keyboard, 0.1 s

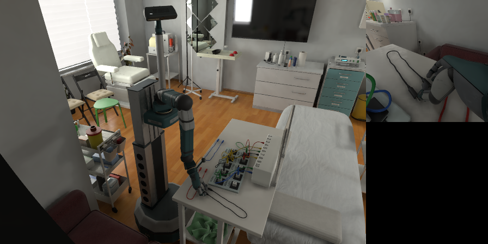R 111 1055 1008, 61 78 -15, -24 1 -97, 10, tips 18 29 106, 18 64 108, 7 44 74. Base. Camera 1915, -1 49 87, 100 3 0

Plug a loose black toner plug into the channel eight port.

> d1 f4 s1 x7 thumb 0 3 0 index 1 -2 0
